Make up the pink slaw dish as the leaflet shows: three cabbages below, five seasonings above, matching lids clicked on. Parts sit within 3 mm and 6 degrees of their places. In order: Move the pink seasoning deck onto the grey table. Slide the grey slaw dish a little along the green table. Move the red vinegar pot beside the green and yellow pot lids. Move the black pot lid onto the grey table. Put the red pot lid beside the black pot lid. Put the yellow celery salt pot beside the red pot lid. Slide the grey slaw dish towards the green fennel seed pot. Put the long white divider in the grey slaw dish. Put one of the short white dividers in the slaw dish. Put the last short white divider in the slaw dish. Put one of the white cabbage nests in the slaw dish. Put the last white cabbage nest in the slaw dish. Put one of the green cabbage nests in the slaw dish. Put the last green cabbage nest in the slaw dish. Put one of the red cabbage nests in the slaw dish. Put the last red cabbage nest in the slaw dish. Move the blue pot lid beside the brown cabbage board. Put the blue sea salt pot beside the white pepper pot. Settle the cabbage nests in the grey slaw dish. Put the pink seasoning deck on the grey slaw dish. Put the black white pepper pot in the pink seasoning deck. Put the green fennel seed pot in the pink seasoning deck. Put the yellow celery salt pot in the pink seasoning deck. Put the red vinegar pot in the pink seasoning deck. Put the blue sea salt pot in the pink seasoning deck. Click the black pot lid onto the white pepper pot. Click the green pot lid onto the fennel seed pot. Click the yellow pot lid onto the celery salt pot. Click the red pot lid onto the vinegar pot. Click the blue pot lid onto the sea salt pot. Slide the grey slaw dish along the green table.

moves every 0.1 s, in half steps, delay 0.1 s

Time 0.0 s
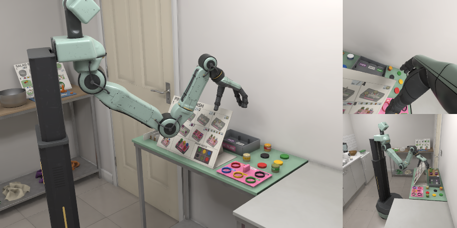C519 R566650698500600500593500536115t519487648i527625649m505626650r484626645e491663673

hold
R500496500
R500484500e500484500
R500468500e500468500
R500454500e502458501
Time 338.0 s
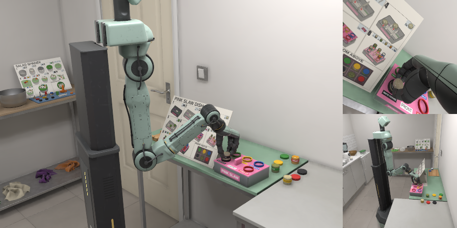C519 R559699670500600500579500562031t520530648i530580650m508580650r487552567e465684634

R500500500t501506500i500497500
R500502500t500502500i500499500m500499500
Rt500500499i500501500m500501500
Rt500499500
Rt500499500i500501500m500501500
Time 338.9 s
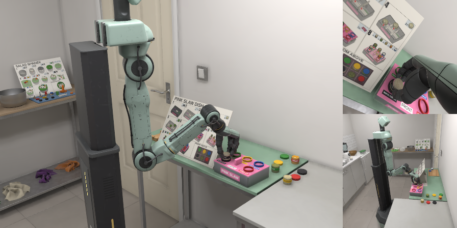C519 R559700670500600500579500562036t520527648i531583650m508582650r487552567e465684634

R503460499t500498500i500504500r500499507
R519444496500502500500r500499507
R542442492499506502500r500499506
R568470486499510502500r500498505
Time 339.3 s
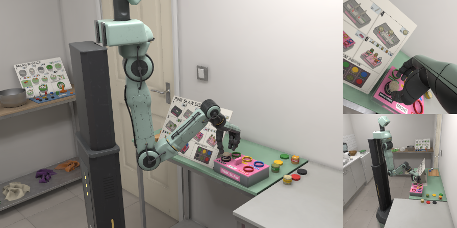C519 R561692669501600500579500561046t520524649i531588650m508588650r487550575e471684635

R587504482500512500500
R594518480500512500500
R594518480500512500500
R594520480501512498500
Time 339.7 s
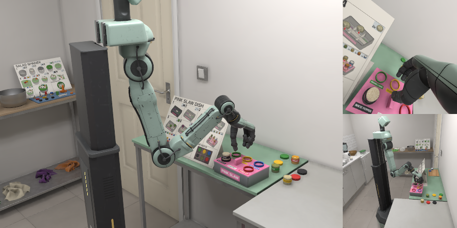C519 R578690666499600500584501554046t520524649i531589650m508588650r487548580e487682636

R594520480499514497500
R594520480499514497500
R593520481499512497500
R591520480499512497500
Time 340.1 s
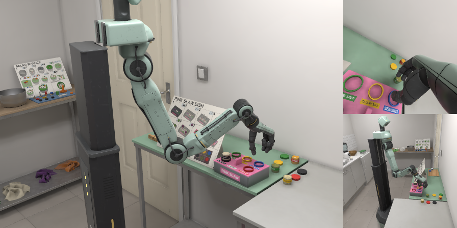C519 R599694661499600500589501546046t520524649i531589650m508588650r487548580e501678636

R586518481499512497500
R565514486499510497500
R544510492499506497500
R522504496
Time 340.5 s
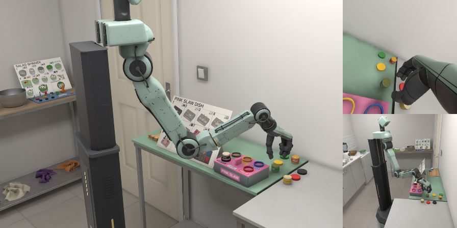C519 R617698657498600500592502539046t520524649i531589650m508588650r487548580e513672636

R506502499499502497500
R500500500
hold
hold
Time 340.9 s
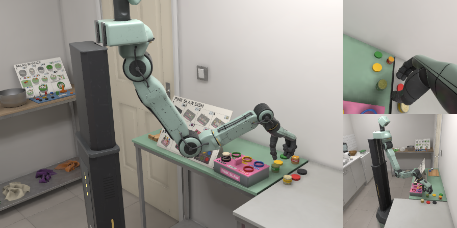C519 R620698656499600500593501537046t520524649i531589650m508588650r487548580e514671636

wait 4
R499500502
hold
hold
hold
R495512511t500502500i500499500m500498500
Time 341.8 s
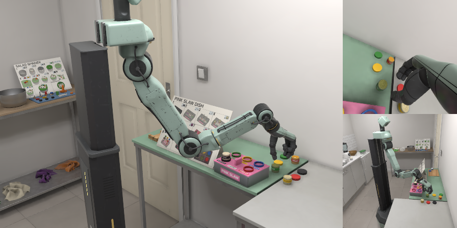C519 R620698656500600500593500537046t520524649i531589650m508588650r487548580e514671636

R490524522t500506499i500497499m500497499r500501498
R487536530t500501500i500499500m500499500r500501500
R487544533
R490546525r500500501
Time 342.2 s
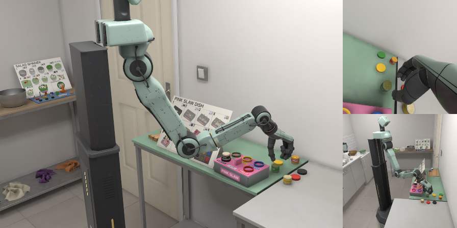C519 R618704662500600500593501537041t520527648i531587650m508586650r487549579e510673638

R493542514
R497534508501500498500
R499528502
R500516500
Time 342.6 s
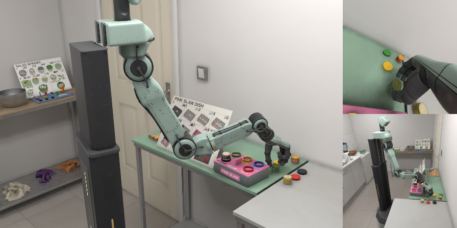C519 R617713665500600500593500537043t519525649i531588650m508587650r487549580e508675639

hold
hold
hold
Rt500503500i500496500m500496500
Rt500505500i500495500m500495500
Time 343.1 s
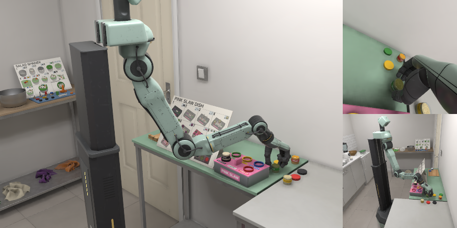C519 R617715665500600500593500537043t519525649i531587650m508587650r487549580e507675639

Ri500495500m500494500
Rt500504500i500495500m500495500
Rt500504500
Rt500502500i500499500m500498499
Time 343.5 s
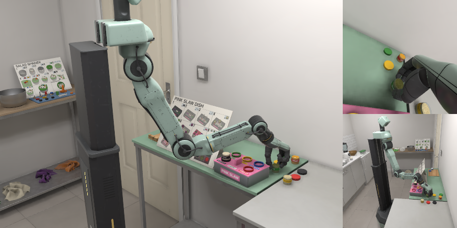C519 R617715665500600500593500537033t520529649i531581650m508581650r487549580e507675639

Rt500506498i500499499m500497498r500500496
hold
R494490501t500508498i500496499m500495499
R485470504t500507499r500500497
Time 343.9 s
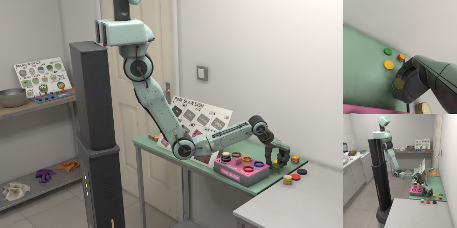C519 R617714665500600500593500537032t520531648i531581650m508581650r487549576e507675639

R469452510r500500497
R449438518t500508499r500500497
R433438524499498502500r500501497
R420448528r500501497
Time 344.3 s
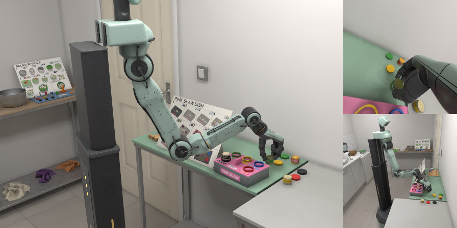C519 R608703668501600500593499537031t520530648i531580650m508580650r487549573e503676639

R414460531501498503500r500501497
R410472533
R408484532499498502500r500501498
R407494533
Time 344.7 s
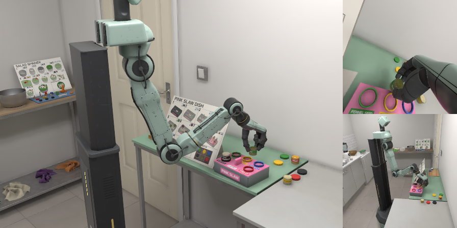C519 R589695675501600500592499538031t519530649i531580650m508580650r487550569e492680640

R419500530
R442502521t501508498m500495498r499501499
R467502513
R488502507
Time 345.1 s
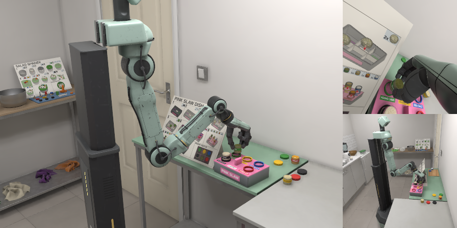C519 R573694681501600499592499539031t520530648i531580650m508580650r486552568e480683639

hold
R500500500
hold
hold
hold
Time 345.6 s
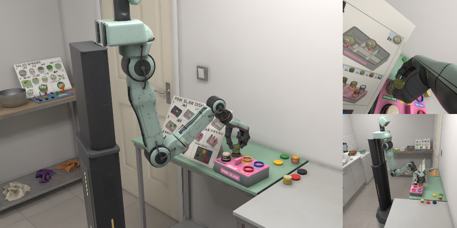C519 R573695681500600499592500539031t520530648i531580650m508580650r486552568e479683639

hold
R501510498
R501520498502498501500
R500522500
R500518500501500498500
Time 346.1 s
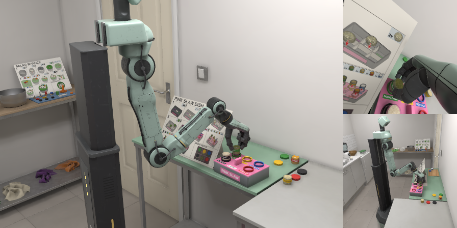C519 R573697681500600500592500540031t520530648i531580650m508580650r486552568e478683639

R500510500
hold
hold
R500502500t500506499i499498500m500496499
Rt500502500i500499500m500499500
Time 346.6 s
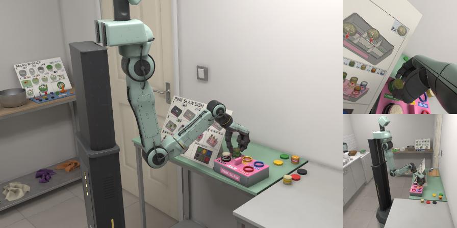C519 R573699681500600500592500540031t520530648i531580650m508580650r486552568e476684638

Rt500499500i500501500m500501500
hold
Rt500499500i500501500m500501500
Rt500499500i500501500m500501500
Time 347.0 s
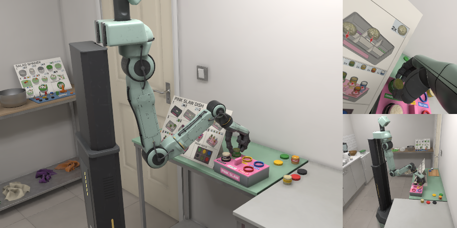C519 R573700681500600500592500540034t520529648i531581650m508582650r486552568e476684638

Rt500497500i500503500m500503500
R500498500t500494500i500506500m500507500r500499503
R500480500t500495500i500506500r500499506
R502458497t500498500r500499506
R516444484500502500500r501499506
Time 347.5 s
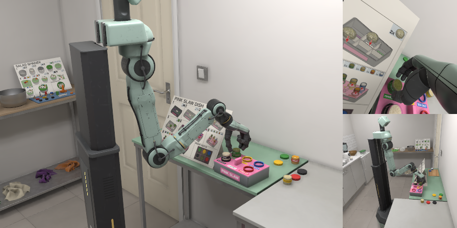C519 R573696681500600500592499540046t520523649i531587650m508588650r486551572e477683638

R531442468499504502500r501499505
R548468451499506502500r500498505
R563500436500506500500
R569516431500506500500r500499502
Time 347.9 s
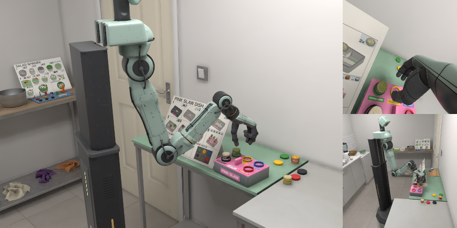C519 R581688672500600500593500536046t520524649i531588650m508589650r486549578e487682640

R569516431500508500500
R566516431498508499500
R566516431498508499500
R569516431498508499500
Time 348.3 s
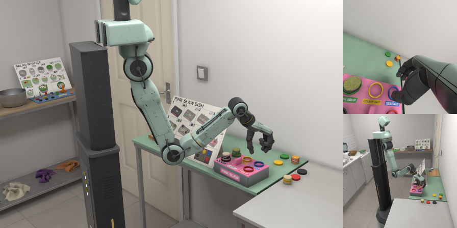C519 R596691656499600500595500531046t520524649i531588650m508589650r487548580e495679637

R569516431499508497500
R566516431499508497500
R566516431498508499500
R568516433498508499500
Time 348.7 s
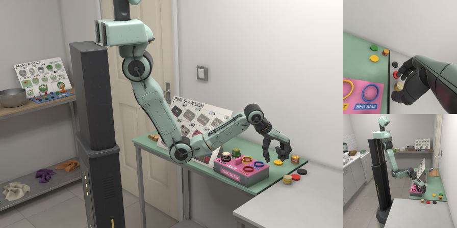C519 R611695641499600501597501526046t520524649i531588650m508589650r487548580e505676632

R565516438499508497500
R548512451499506497500
R531506468
R515502486
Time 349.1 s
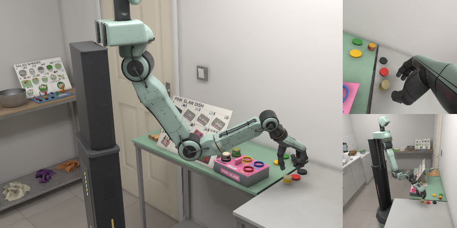C519 R624698628499600501598501521046t520524649i531588650m508589650r487548580e515671627

hold
hold
hold
hold
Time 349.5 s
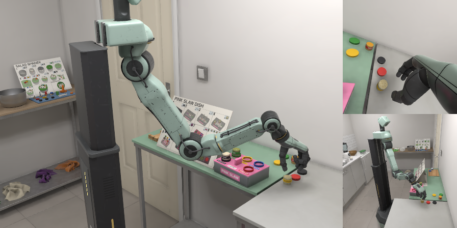C519 R625698627500600500598500521046t520524649i531588650m508589650r487548580e516670626

hold
R500500500
hold
R500500500500502500500
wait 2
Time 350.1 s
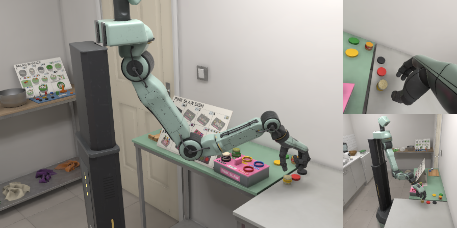C519 R625698627500600500598500520046t520524649i531588650m508589650r487548580e516670627

R499512512t500501500i499499500m500498499
R496524524t500504500i499498500m500497499
R493536532t500501500i500499500m500499500
R493544534
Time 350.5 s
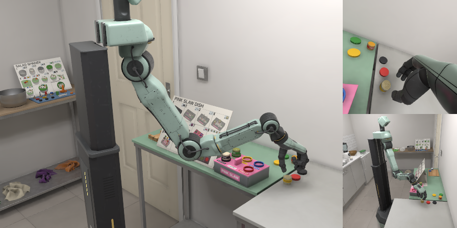C519 R624702630500600500598500520042t520526649i530587650m508587649r487548580e515671628

R494546527
R497540515
R498534506
R499528502
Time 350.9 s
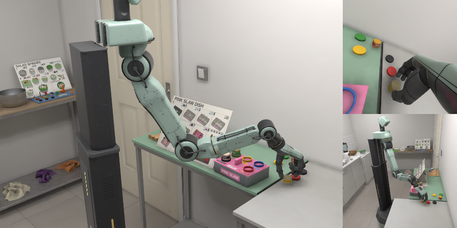C519 R623712635500600500598500520043t520525649i531587650m508587650r487548580e511673630

R499516502
R500504500
hold
hold
Rt500503500i500497500m500496500
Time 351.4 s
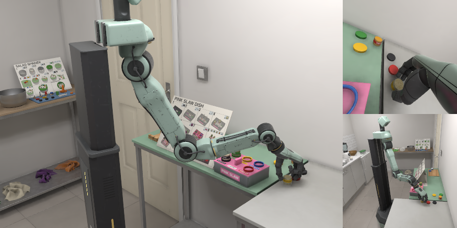C519 R623715635500600500598500520043t520525649i531587650m508587650r487548580e510673630

Rt500504500i500495500m500495500
Rt500504500i500495500m500495500
Rt500504500i500495500m500495500
Rt500504500
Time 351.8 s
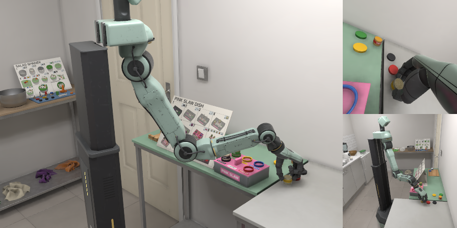C519 R623715635500600500598500520035t520529649i531582650m508582650r487548580e510673630

Rt500501500i500499500m500499500
Rt500504499i499499499m500498499r500500499
Rt500507498i499497499m500497498r500500496
R500488500
R499468502t500507499i500496500m500496499r500500496
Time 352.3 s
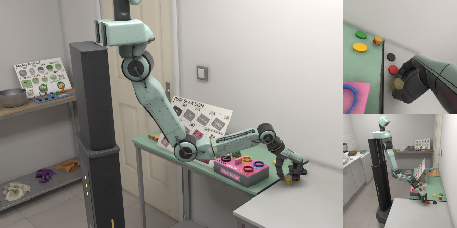C519 R623714635500600500598500520032t520530648i531581650m508581650r487548577e510673630

R493444507r500500497
R481426514r500500497
R465424527r500501497
R446440543500502500500
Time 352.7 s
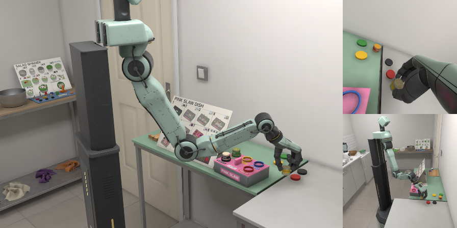C519 R620701638501600500598499520032t520530649i531580650m508581650r487548573e511673631

R431464555499504502500r500501497
R425484560499504502500
R424496562r500501497
R422502561501502503500
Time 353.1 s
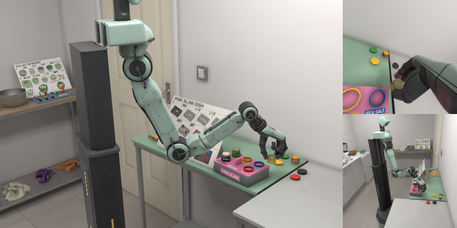C519 R605694650501600499598499518032t520530649i531580650m508581650r487550570e502677635

R422504561501504503500
R425504560502504501500r500502499
R435504552
R452502538501502503500
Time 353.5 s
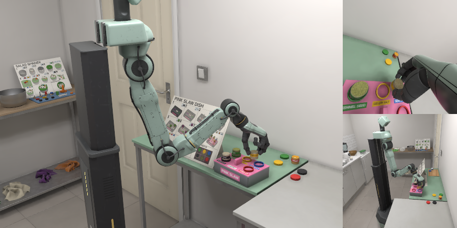C519 R589695663501600500599499515032t520530649i531580650m508581650r487551568e488681638

R474500521
R492500509
R499502502
R499500502
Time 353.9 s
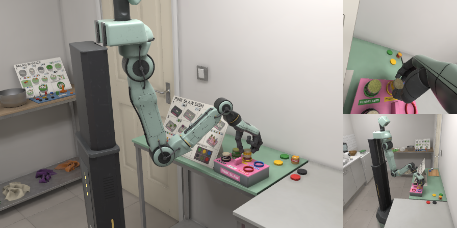C519 R584695667500600500599500514032t520530649i531580650m508581650r487552567e484682639

hold
hold
R500500500
R501500498
hold
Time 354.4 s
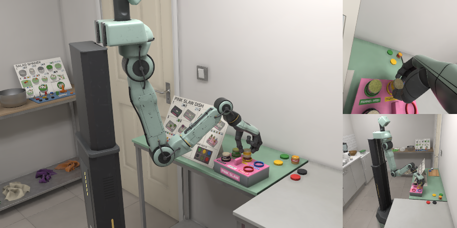C519 R584695668500600500599500514032t520530649i531580650m508581650r487552567e484682639

hold
hold
R500510500
R501520498
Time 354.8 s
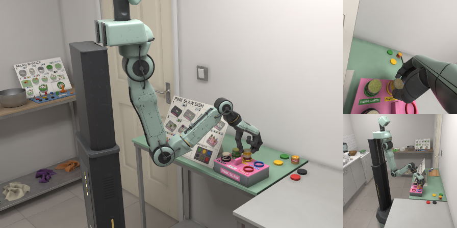C519 R584695667500600500599500514032t520530649i531580650m508581650r487552567e484682639

R499522497
R498518499
hold
R500502500
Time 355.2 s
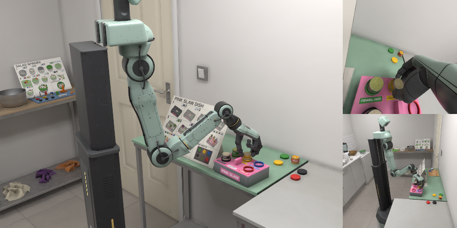C519 R583699667500600500599500514032t520530649i531580650m508581650r487552567e482683638

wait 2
R500500500t501506499i499497499m500497499
R500502500t500502500i500499500m500499500
Rt500499500i500501500m500501500
hold
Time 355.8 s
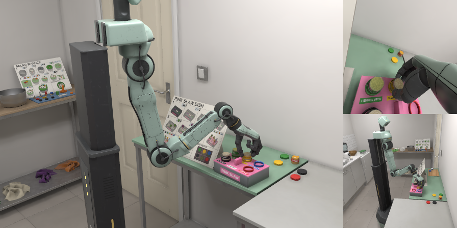C519 R584700667500600500599500514032t520530649i531580650m508581650r487552567e481683638

Rt500499500i500501500m500501500
Rt500499500i500501500m500501500
Rt500497500i500503500m500503500
R500496500t500494500i500508500m500507500r500498503
R500478500t500495500i500507500r500497507
R504458501t500498500i500504500r500497508
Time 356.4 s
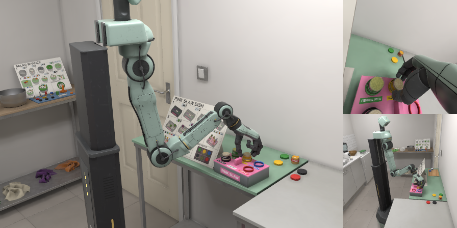C519 R583699667500600500599500514044t519524649i531587650m509587650r487551569e481683638

R524444504500498500500m500501500r500498507
R547444506r500499505
R573472511
R592504514500498500500r500500502
